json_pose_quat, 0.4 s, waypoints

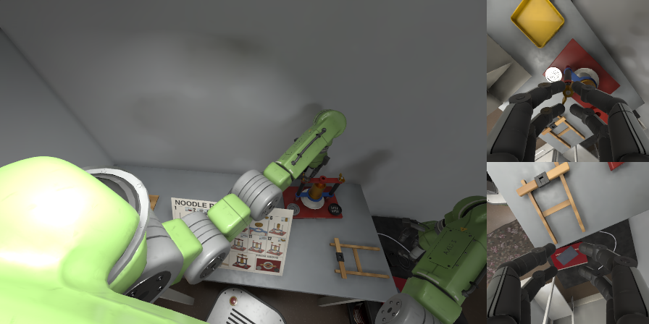R 511 -361 189, 0 0 -100, 100 -2 0, 31, tips 18 -24 147, 18 23 147, -18 23 147, -18 -23 146. L 610 20 241, 0 0 -100, 93 -37 0, 8, tips 18 12 147, 18 -11 146, -18 -11 146, -18 11 146. Base. Head 28 50. Camera 102 34 848, 56 30 -77, 47 -88 0
{"right": {"position": [0.511, -0.361, 0.189], "rotation": [0.001, -0.713, -0.701, 0.000], "gripper": 0.031, "thumb": [0.018, -0.024, 0.147], "index": [0.018, 0.023, 0.147], "middle": [-0.018, 0.023, 0.147], "ring": [-0.018, -0.023, 0.146]}, "left": {"position": [0.610, 0.020, 0.241], "rotation": [0.000, 0.826, 0.563, -0.001], "gripper": 0.008, "thumb": [0.018, 0.012, 0.147], "index": [0.018, -0.011, 0.146], "middle": [-0.018, -0.011, 0.146], "ring": [-0.018, 0.011, 0.146]}, "base": [0.000, 0.000, 0.000], "head": [0.488, 0.875]}

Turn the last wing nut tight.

{"right": {"index": [0.018, 0.024, 0.147], "middle": [-0.018, 0.023, 0.146], "ring": [-0.018, -0.024, 0.146]}, "left": {"position": [0.610, 0.019, 0.242], "rotation": [-0.001, 0.532, 0.847, 0.000], "index": [0.018, -0.012, 0.146], "middle": [-0.018, -0.012, 0.146], "ring": [-0.018, 0.012, 0.146]}, "head": [0.486, 0.875]}
